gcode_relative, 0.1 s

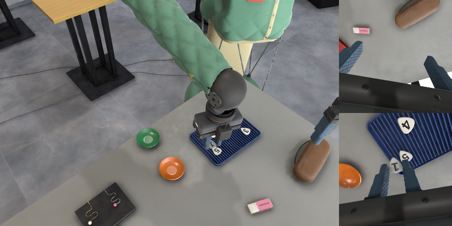R 769 -346 60, 0 0 -100, -21 98 0, 25. L 889 -125 238, 0 0 -100, 0 100 0, 110. Camera 1151 -514 670, -63 8 -77, 11 99 1

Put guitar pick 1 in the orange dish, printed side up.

T1 G91 G1 X7.8 Y-21.0 Z0.7 A0.1 B-0.2 C1.5 S0.0
T2 G91 G1 X0.0 Y-0.1 Z0.0
